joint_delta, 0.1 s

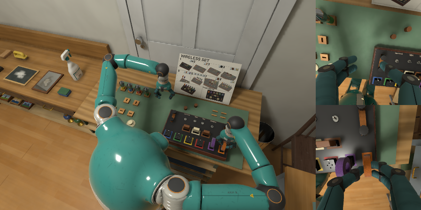R joints 82 69 -64 112 -90 90 -54, 435 -231 152, 1 -2 -100, 42 -91 3, 11, tips 0 -16 145, 12 12 147, -12 12 146. L joints 96 74 -72 118 -79 88 6, 406 212 213, 1 0 -100, 51 -86 1, 51, tips 0 34 145, 12 -34 146, -12 -33 146. Torso joints 472. Base. Camera -37 -309 1118, 33 46 -82, 73 -68 -8

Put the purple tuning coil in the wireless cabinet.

R499499499499500500500504t500498500i500503500m500503500 L480560500493506497555501t500499500i500500500m500500500 B500500500
